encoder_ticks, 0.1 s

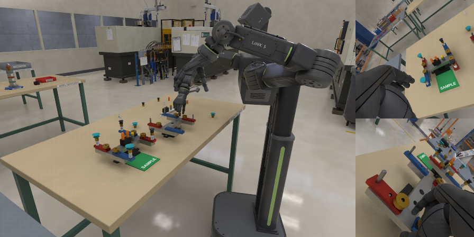R joints 104 29 -123 111 88 -24 6, 445 3 85, -1 0 -100, 26 97 0, 19, tips 13 17 105, 13 61 105, 5 37 62, -8 34 55, -18 33 50. L joints 68 122 -43 118 111 -71 5, 322 469 349, -1 0 -100, -100 0 1, 81, tips 13 10 103, 18 -89 104, 3 -89 105, -11 -90 102, -24 -88 86. Torso joints 742. Base. Camera 219 1203 521, 19 -91 -36, -98 -20 0
3228,2379,647,3313,3050,1770,2121,19,13,17,105,13,61,105,5,37,62,-8,34,55,-18,33,50,2817,3432,1560,3395,3311,1239,2110,81,13,10,103,18,-89,104,3,-89,105,-11,-90,102,-24,-88,86,742,0,0,2048

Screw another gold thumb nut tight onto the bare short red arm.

3229,2375,647,3312,3043,1769,2131,19,13,18,105,12,61,105,5,37,62,-8,34,55,-18,33,49,2820,3435,1556,3394,3313,1240,2106,81,13,10,103,18,-89,104,3,-89,105,-11,-90,102,-24,-88,86,742,0,0,2048
